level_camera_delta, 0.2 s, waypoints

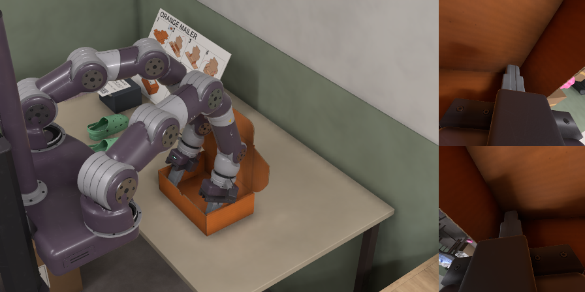R -26 1326 1422, -28 92 -29, 85 37 36, 0. L -141 1325 1584, -39 90 -16, -58 -38 -72, 0. Base. Camera 1349, 0 60 80, 100 0 0

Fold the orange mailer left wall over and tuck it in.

R496512495496500509500 L497513500492502503500 B500500500
